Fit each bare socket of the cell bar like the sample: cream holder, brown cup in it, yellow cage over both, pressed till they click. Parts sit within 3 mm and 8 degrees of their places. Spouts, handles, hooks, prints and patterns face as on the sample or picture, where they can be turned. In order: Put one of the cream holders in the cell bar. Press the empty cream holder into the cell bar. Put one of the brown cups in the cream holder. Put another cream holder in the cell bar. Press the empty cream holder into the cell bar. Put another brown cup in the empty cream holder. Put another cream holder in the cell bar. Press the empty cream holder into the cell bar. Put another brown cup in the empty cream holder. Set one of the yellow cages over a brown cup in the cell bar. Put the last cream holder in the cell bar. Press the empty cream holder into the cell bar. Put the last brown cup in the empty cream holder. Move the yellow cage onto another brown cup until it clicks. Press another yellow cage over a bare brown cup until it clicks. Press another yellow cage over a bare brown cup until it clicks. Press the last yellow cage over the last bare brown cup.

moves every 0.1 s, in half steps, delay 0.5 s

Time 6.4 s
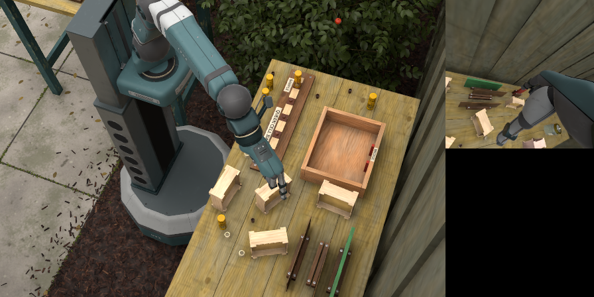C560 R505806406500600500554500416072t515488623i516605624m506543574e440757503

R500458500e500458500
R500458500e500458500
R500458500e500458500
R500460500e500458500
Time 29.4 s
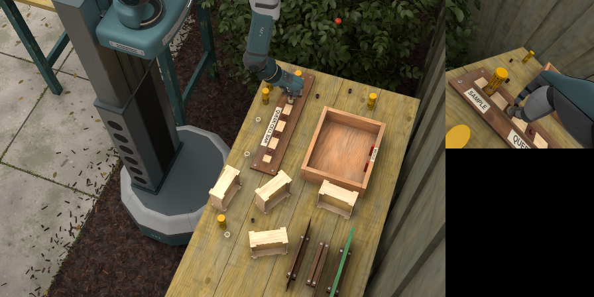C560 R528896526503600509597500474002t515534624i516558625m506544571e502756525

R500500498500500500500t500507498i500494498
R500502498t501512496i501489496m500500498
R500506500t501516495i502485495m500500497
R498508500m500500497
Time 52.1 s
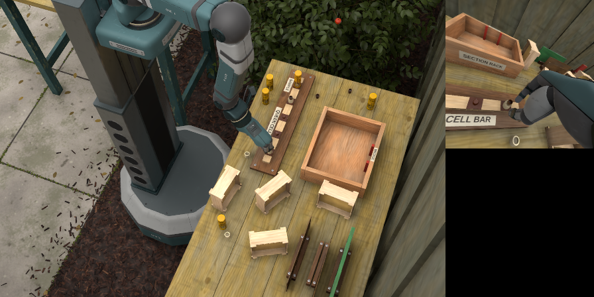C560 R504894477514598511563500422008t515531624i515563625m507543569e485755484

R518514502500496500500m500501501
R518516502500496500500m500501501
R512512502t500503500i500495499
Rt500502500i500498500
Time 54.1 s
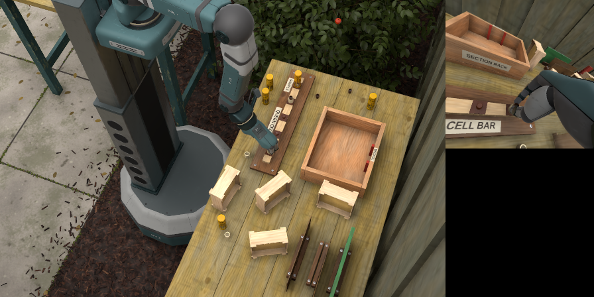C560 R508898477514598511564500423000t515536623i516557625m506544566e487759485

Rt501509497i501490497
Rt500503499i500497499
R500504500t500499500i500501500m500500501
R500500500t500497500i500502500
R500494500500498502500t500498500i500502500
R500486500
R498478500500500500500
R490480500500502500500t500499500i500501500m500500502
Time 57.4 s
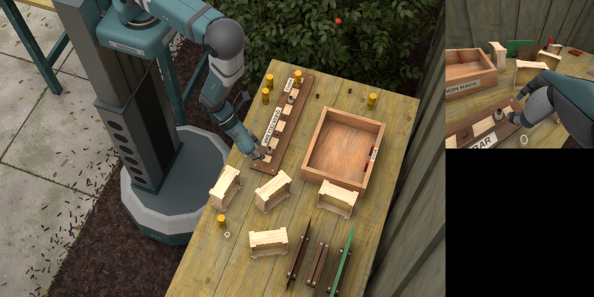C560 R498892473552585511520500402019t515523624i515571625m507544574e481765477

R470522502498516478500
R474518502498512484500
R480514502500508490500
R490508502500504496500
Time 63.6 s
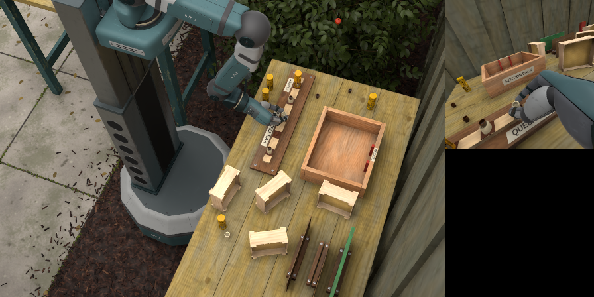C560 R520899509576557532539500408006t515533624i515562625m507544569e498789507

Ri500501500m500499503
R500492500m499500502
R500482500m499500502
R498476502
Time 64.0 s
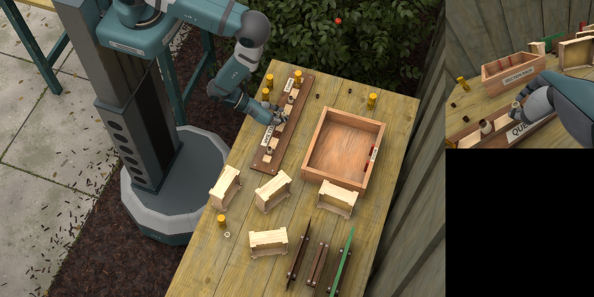C560 R520899509575557532539500408012t515528625i515566625m507544569e498789507

R496478504m500501502
R492486516500496500500
R488494524500494500500
R490504522
R494510512
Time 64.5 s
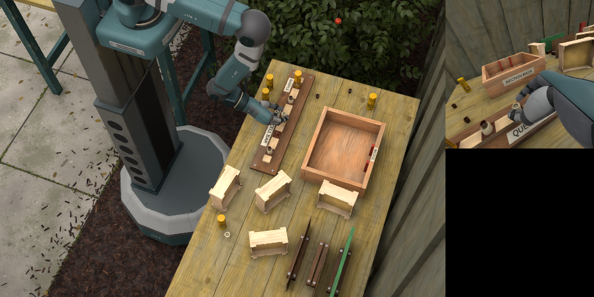C560 R520897509575557532539500408013t515527625i515567625m506543572e498788507

R498514504
R498516502500500500500
R498520502
R498524502
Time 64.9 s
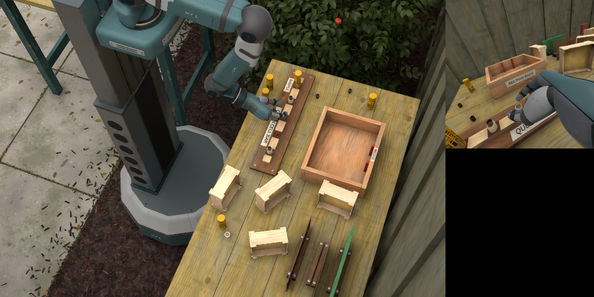C560 R518894512575558533541500409013t515527625i515567625m506544574e499785509

R498526504
R498526504
R498524504i498500501
R498524506502500504500
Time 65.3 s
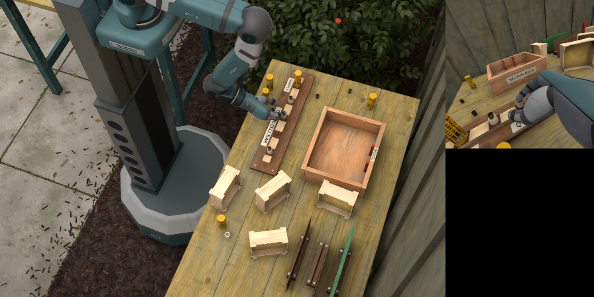C560 R517897514574557534542500409013t515527625i515567625m506544574e499788510

R500522506
hold
Ri495500500
Ri495500500
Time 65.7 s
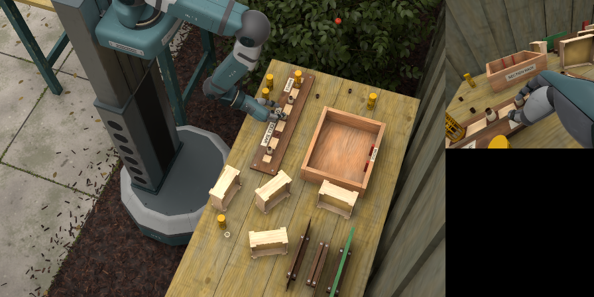C560 R517900514575556534542499409013t515527625i518567625m506544574e498792510

R502520506
R502506504i494500500
R504492502
R504482502i494501500
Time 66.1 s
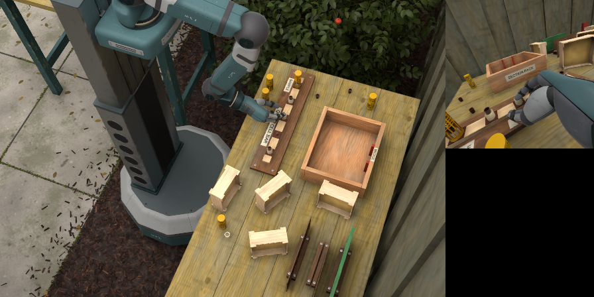C560 R517900513576555533542497409013t515527625i518566626m506544574e497794510

R504474500
R512468504500498504500i497500499
R524468510498494506500i500499499
R538470518494488510500
R548474522492484516500t500502500i500497500
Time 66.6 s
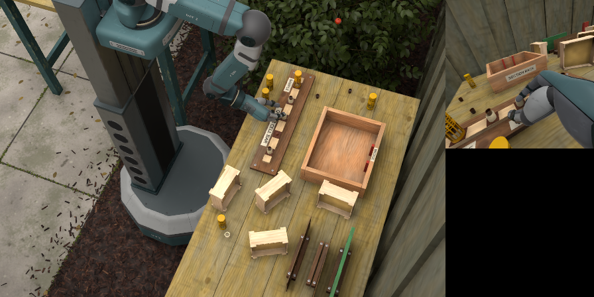C560 R517899514575557534542499409013t515527625i515566626m506544574e498792510

R554482524490480520500t501505499i501495499m500500499
R558492522488480522500t500504500i500496500m500499500
R568508518486478522500t500504499i500497499
R574520516484478520500t500501500i500499500m500500501
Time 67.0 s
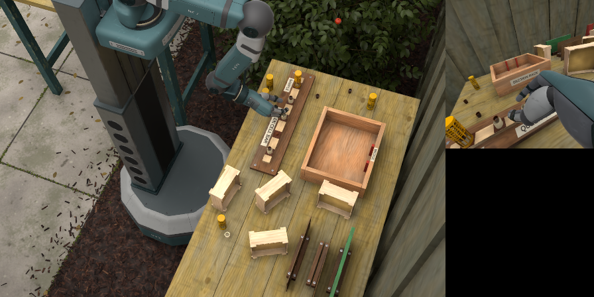C560 R521893515572560536545500410013t515527625i515566625m506544574e500783511

R566524516484476520500t500503499i500497499m500500499
R548520518484476520500t500498500i500502500m500501500
R528516522484476518500t500502500i500498500m500500499
R518514524484476516500m500500497
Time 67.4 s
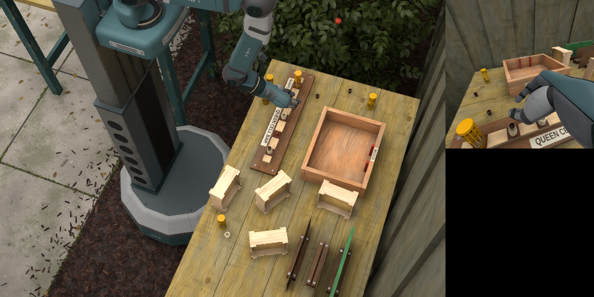C560 R532890520557572539557500418007t515531624i515562625m506543574e502770516

R518518524486478512500
R520524522488482508500t500499501i500501501m500500501
R518526516492488506500
R514524510496492504500
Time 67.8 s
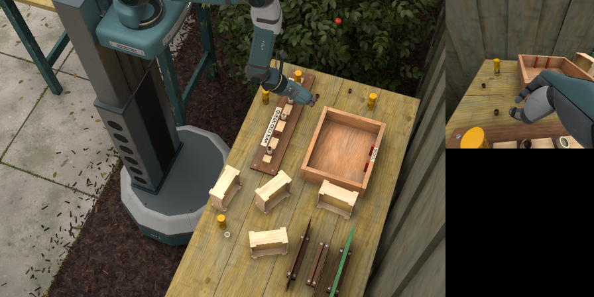C560 R544895523539584538570500428005t515532624i516561625m506544574e503765521

R508514506t500499500i500501500
hold
hold
hold
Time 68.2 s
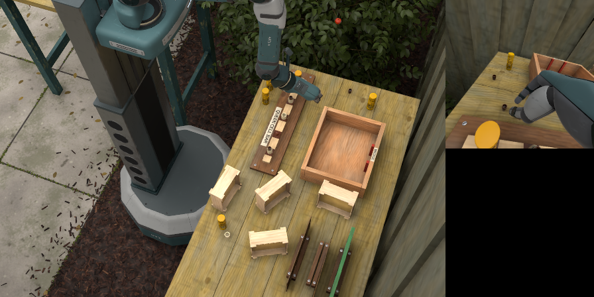C560 R547900528527590535580500440004t515533624i516561625m506543572e504766525

R500502500
R502506502
R504508504
R506510508500498500500
R508510510
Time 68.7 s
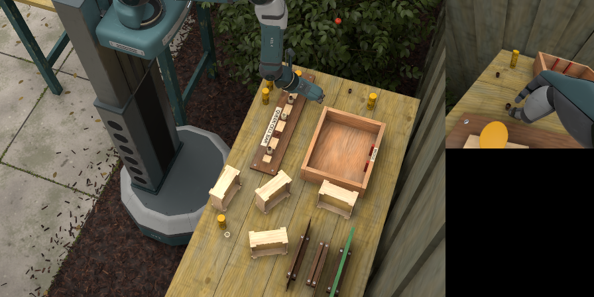C560 R548902529525591534581500441006t515532625i516562626m506543574e504768526

R508512510500498500500
R506510508500498500500
R504508506
R504504504
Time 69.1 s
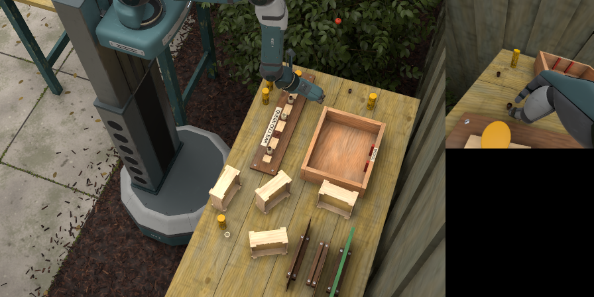C560 R549904530524591535581500442006t515532625i516562626m506544574e504769526

hold
R500500502
Rt500506500i500494500
hold
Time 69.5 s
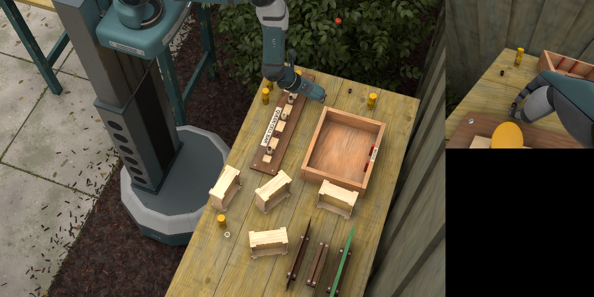C560 R550906532524591535582500443006t515532625i516562626m506544574e504772528

Ri501494500
Rt500502499i501497499
Rm500500499
hold
Rm500500498
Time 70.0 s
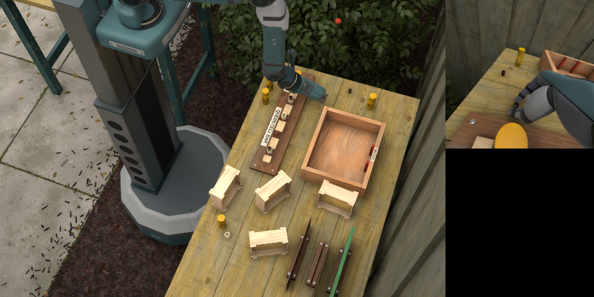C560 R551906532524591535582500443005t515532625i516561626m506543574e504772528

hold
hold
R498494498
R496486496
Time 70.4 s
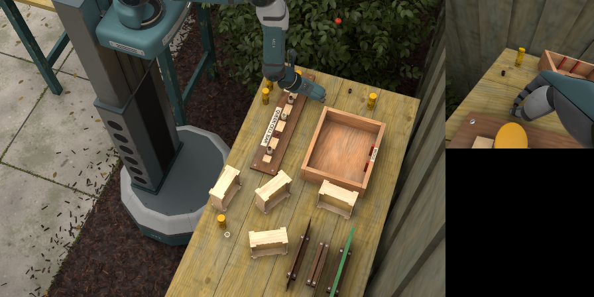C560 R551906532524591535582500443002t515534625i516558626m506544574e504772528

R490470492
R480458486498502500500
R464450472496502502500
R448450458494502506500
R436456448490502508500
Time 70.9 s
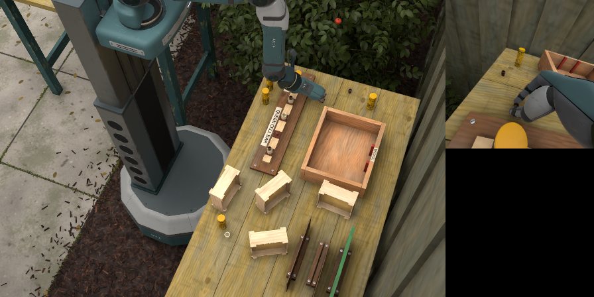C560 R551906532524591535582500443002t515534624i516558626m506544572e504772528

R432464444488500508500
R430478446488502508500
R430490448490502508500
R440506456492504508500
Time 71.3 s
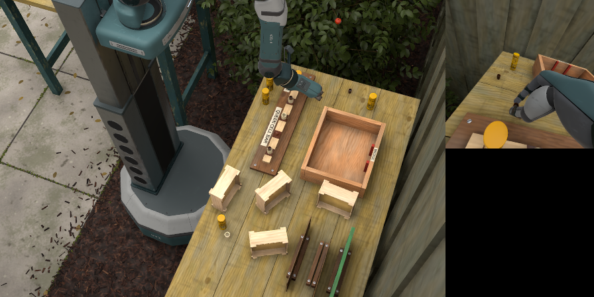C560 R546898529524591533582500442002t515534624i516558626m506544572e504764526

R456516466496504504500
R472522480498504502500
R484520488
hold
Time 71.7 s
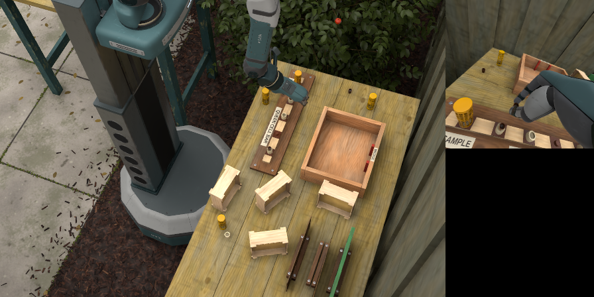C560 R532891517519595526581499441002t515534624i516558626m506544572e501754517

hold
R500500498500500500500
hold
hold
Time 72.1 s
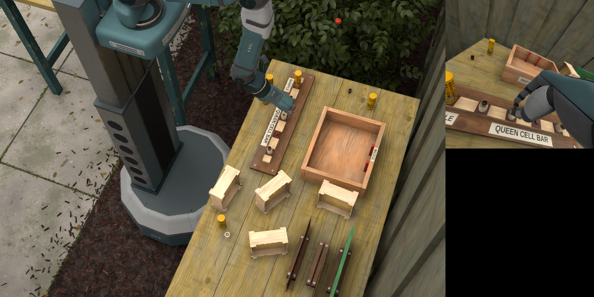C560 R522893510517596521579500439002t515534624i516558626m506544572e499756510

hold
R500504502t501503499i500497499m500500499
R500508502t501504499
R500508502
R500506502502502500500m500500499
R500506500506510494500
